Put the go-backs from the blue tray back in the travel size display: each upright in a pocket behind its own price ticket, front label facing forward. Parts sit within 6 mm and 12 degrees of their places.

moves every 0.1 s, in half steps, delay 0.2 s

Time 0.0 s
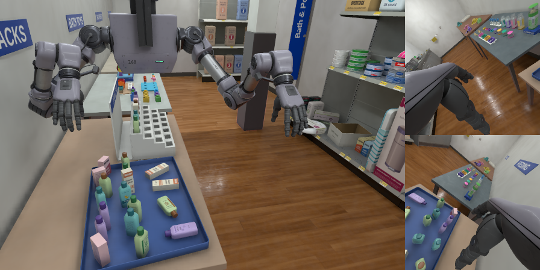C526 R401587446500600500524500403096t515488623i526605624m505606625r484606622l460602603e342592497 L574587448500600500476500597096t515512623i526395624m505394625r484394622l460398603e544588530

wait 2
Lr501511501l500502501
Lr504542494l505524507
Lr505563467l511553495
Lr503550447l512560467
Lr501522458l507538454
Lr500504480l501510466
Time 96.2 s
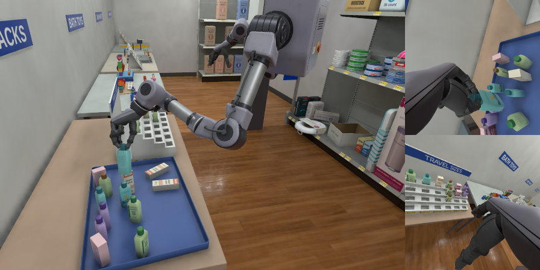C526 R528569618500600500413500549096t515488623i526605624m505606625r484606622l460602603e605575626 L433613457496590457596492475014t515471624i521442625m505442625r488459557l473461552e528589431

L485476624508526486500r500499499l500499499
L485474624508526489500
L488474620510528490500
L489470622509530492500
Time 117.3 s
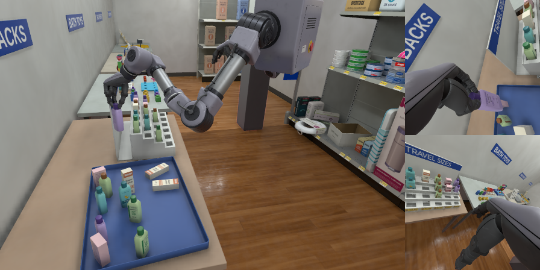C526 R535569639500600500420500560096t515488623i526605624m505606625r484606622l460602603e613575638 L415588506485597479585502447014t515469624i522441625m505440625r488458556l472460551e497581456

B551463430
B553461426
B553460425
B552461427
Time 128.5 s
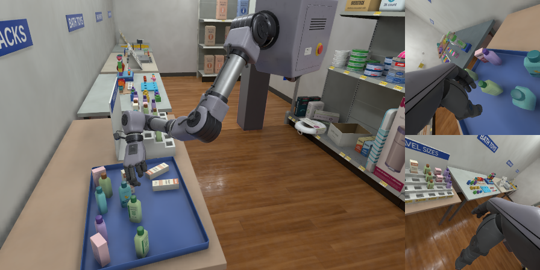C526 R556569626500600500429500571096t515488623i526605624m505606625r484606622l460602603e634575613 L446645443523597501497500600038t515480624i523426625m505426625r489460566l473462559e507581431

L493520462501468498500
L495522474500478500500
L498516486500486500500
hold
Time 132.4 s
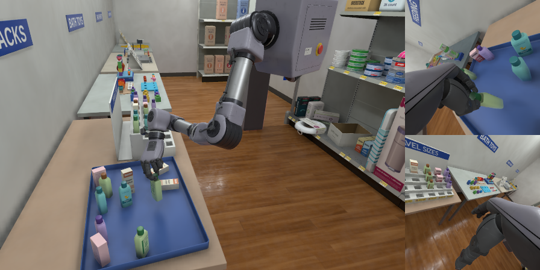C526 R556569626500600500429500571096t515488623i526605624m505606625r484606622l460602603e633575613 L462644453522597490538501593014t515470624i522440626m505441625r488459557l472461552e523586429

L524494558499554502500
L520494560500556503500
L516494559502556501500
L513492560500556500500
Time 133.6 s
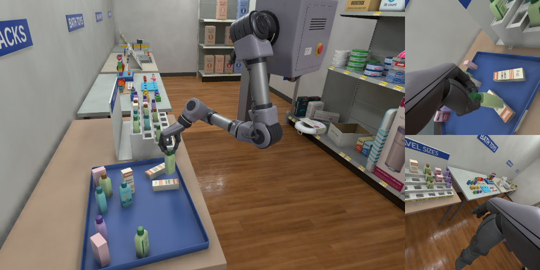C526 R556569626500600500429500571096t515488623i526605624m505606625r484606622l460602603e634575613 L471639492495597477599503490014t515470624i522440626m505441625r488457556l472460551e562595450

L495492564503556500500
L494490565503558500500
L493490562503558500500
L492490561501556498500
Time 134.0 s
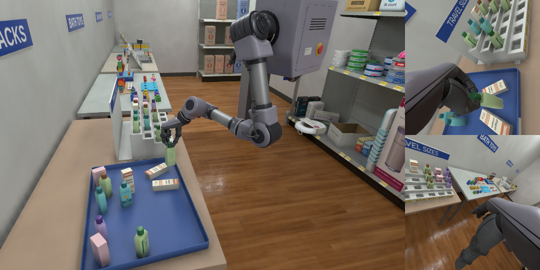C526 R556569626500600500429500571096t515488623i526605624m505606625r484606622l460602603e634575613 L470637506486597482586503449014t515470624i522440626m505441625r488457556l472460551e562596453

L492492561501556498500
L491492563503556500500
L491490563502556497500
L489490562502558497500
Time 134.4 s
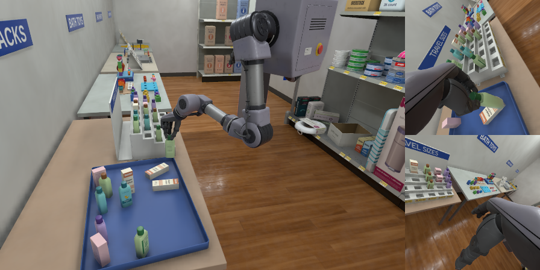C526 R556569626500600500429500571096t515488623i526605624m505606625r484606622l460602603e634575613 L468635520480597490557503418014t515470624i522440626m505441625r488457556l472460551e556598456

L489490562501558498500
L489492562501556498500
L489492562501556496500
L489490562501558496500
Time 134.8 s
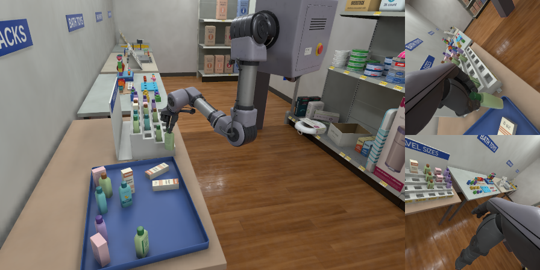C526 R556569626500600500429500571096t515488623i526605624m505606625r484606622l460602603e634575613 L466633534478597500517503402014t515470624i522440626m505441625r488457556l472460551e542600460

L489490562501556498500
L488490563501556498500
L489496562500556497500
L487502560500556497500
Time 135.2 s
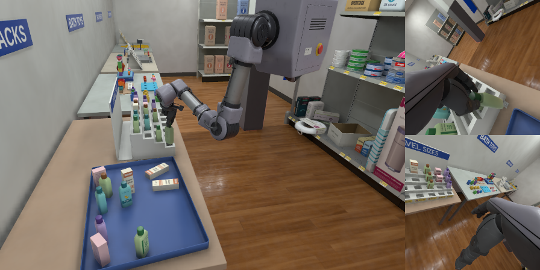C526 R556569626500600500429500571096t515488623i526605624m505606625r484606622l460602603e634575613 L463631550481598510469504405014t515470624i522440626m505441625r488457556l472460551e524599474

L488516556501552498500
L490528550501544498500
L495542534501530498500
L496546519500516500500
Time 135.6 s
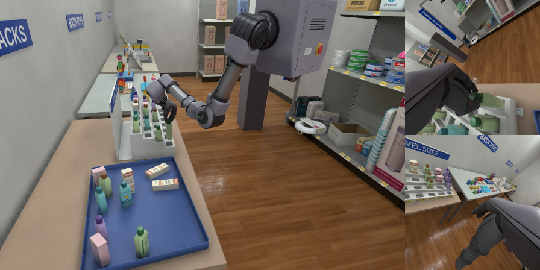C526 R556569626500600500429500571096t515488623i526605624m505606625r484606622l460602603e634575613 L461633561487598516438504421014t515470624i522440626m505441625r488457556l472460551e514595486

L501532506500508500500
hold
hold
hold
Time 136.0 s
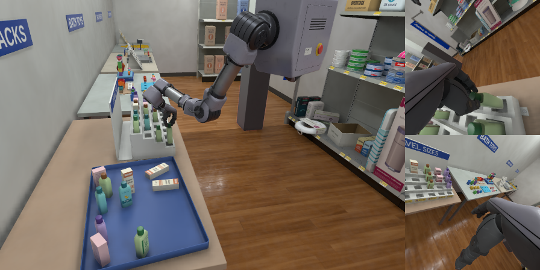C526 R556569626500600500429500571096t515488623i526605624m505606625r484606622l460602603e634575613 L461640565490598518429505429014t515470624i522440626m505441625r488457556l472460551e510592494

L499502502498496503500
L499504502495494506500
L500514500
L501524498
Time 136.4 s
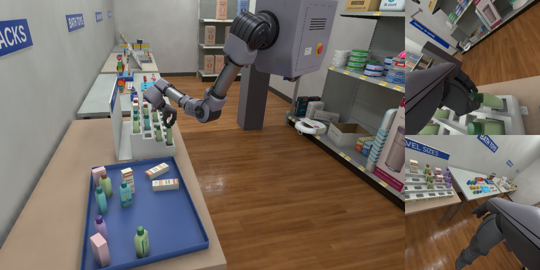C526 R556569626500600500429500571096t515488623i526605624m505606625r484606622l460602603e634575613 L461641565488598516431503428014t515470624i522440626m505441625r488457556l472460551e511592494

L500532500
L500536500
L500524500
hold
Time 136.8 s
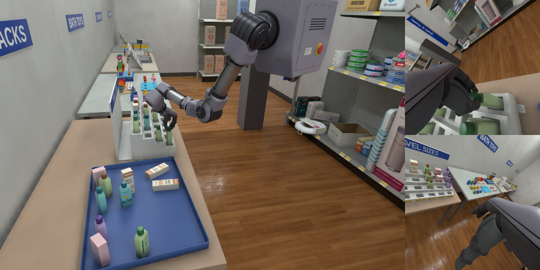C526 R556569626500600500429500571096t515488623i526605624m505606625r484606622l460602603e634575613 L461647565486598515431502427014t515470624i522440626m505441625r488457556l472460551e512593495

hold
L500502500t502491498i500506498m500503499
L500506500t501497499i500502499m500501499
L500506500t500501500i500499500m500499500
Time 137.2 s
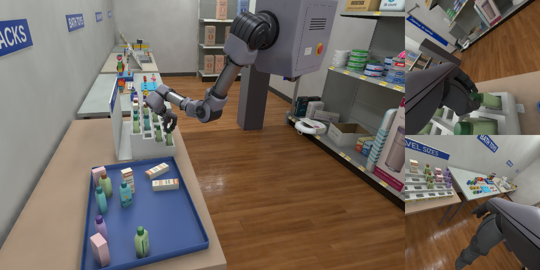C526 R556569626500600500429500571096t515488623i526605624m505606625r484606622l460602603e634575613 L461649565486598515431502427014t515470624i522440626m505441625r488457556l472460551e512593495

L500504500
Li500499500m500499500
L500498500t500501500i500499500m500499500
L500486497t500503500i500497500m500497500
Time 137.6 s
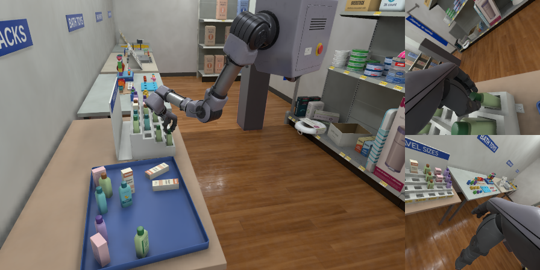C526 R556569626500600500429500571096t515488623i526605624m505606625r484606622l460602603e634575613 L461650565486598515431502427017t515471624i522438626m505440625r488457556l472460551e512592496

L497474490t500506500i501493500m500492500r500501503l500501502
L488474469502502504500t500508500i501490499m500490500r500503506l501502505
L480484443505504506500t500510500i501489499m500489500r500503507l501503506
L472494417507506508500t500511500i501489500m500489500r500502506l500502505
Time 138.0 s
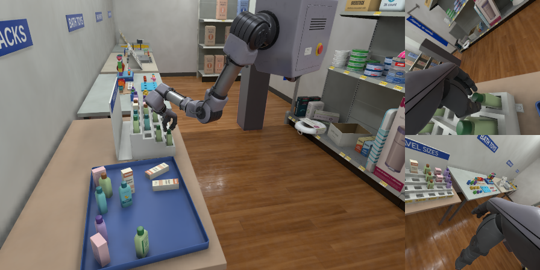C526 R556569626500600500429500571096t515488623i526605624m505606625r484606622l460602603e634575613 L460646563486598516431502428027t515476625i522433626m505434625r488458557l472460552e512593494

L465498399508506509500t500511500i501490500m500489500r500500504l500500504
L461500391508506509500t500509500i501492500m500491500r500500503
L462500387508506509500t500504500
L462500387510506510500l500500501
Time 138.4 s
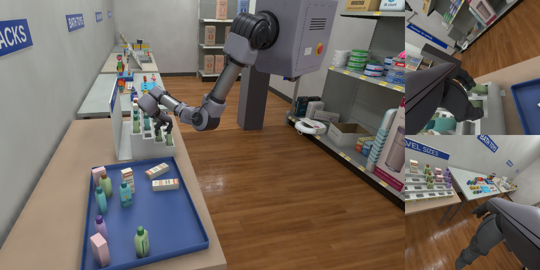C526 R556569626500600500429500571096t515488623i526605624m505606625r484606622l460602603e634574613 L453644545480596522428501431053t515488625i524420626m505420625r489460565l473462558e509594476

L462500387511506508500
L461500389511506508500
L460500386510506510500
L462500387510508510500
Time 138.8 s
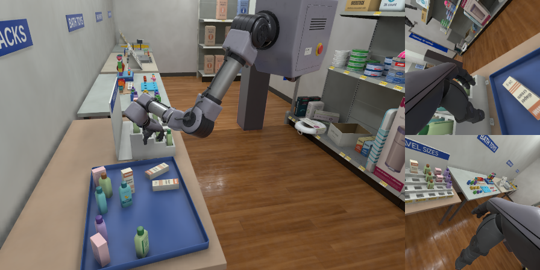C526 R556569626500600500429500571096t515488623i526605624m505606625r484606622l460602603e634574613 L445644520475592530425501434059t515491625i524417625m505416625r489460566l473462560e502587449

L462500387511508508500
L462500387511506508500t500499500
L463502390511506508500
L467510400510506507500
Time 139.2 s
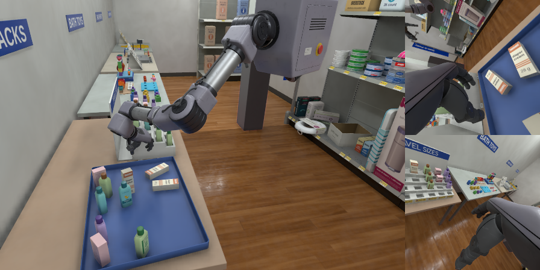C526 R556569626500600500429500571096t515488623i526605624m505606625r484606622l460602603e634574613 L436644495470587538421500438059t515491625i524416625m505416625r489460566l473462560e495572429

L471520421508504506500
L483532450504504505500
L492538474502502504500
L499526492
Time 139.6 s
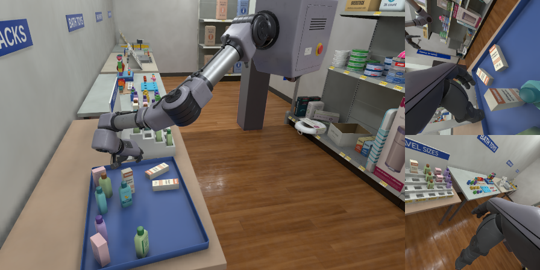C526 R556569626500600500429500571096t515488623i526605624m505606625r484606622l460602603e634575613 L429647475467583546419500441059t515490625i524416625m505416625r489460566l473462560e491564425

L498510499
hold
hold
L502500501
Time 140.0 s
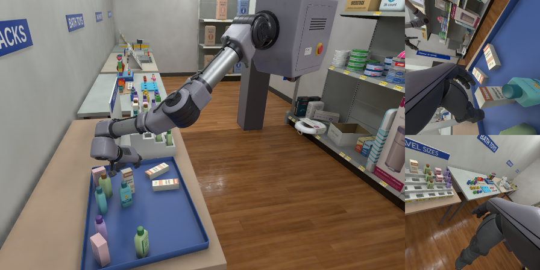C526 R556569626500600500429500571096t515488623i526605624m505606625r484606622l460602603e634575613 L428651473466582546419499441059t515490625i524416625m505416625r489460566l473462560e490567430

hold
L500508500t500497500i500503500m500504500
L500522500500500497500t500495500i500505500m500505500
L502530501m500505500
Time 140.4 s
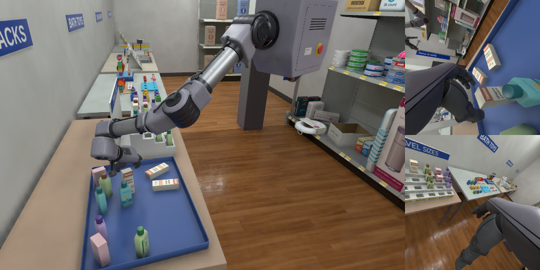C526 R556569626500600500429500571096t515488623i526605624m505606625r484606622l460602603e634575613 L428651473466582546419499441058t515490625i524417625m505416625r489460566l473462560e490567429

L502528501t500496500i500505500m500505500
L500520500t500496500i500505500m500505500
Lt500496500i500505500m500505500
Lt500496500i499505500m500505500
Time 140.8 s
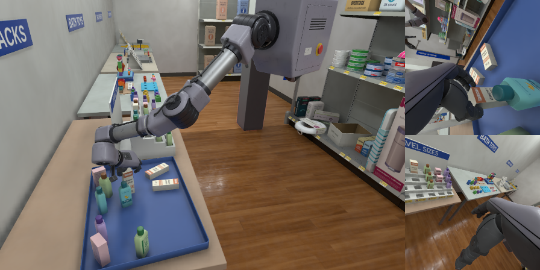C526 R556569626500600500429500571096t515488623i526605624m505606625r484606622l460602603e634575613 L428657473467582546419501442047t515485625i523423625m505423625r489460566l473462560e489571436

L501500498t500496500i500505500m500505500
Lt500495500i499505500m500502500
Lt500499500i500501500
Lt501494499i500502499m500503499r500500499l500500499
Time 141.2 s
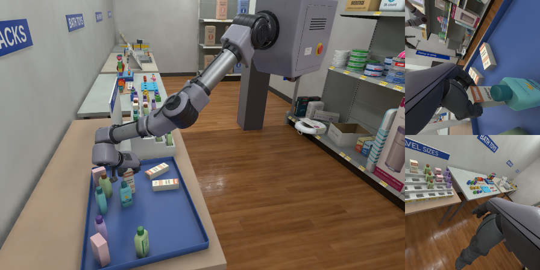C526 R556569626500600500429500571096t515488623i526605624m505606625r484606622l460602603e634575613 L428658473467582546419500441039t515482625i523428626m505428626r489460566l473462560e489572437

Lt501490498i500504499m500505498r500500497l500500497
L500488500t501487498i500506499m500506498
L499466502r500500497
L501448516500496500500t501488498i499507499m500507498r500500497l500500498
L506440539502490501500l500500498
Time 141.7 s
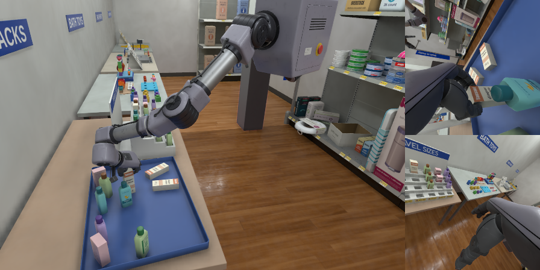C526 R556569626500600500429500571096t515488623i526605624m505606625r484606622l460602603e634575613 L428657473467582546419500441037t515480624i523429625m505428625r489460563l473462557e489571435

L514440568502484501500r500500497l500500498
L520444597500476500500l500500498
L523452610501474498500r500499497l500499498
L521454608503474500500
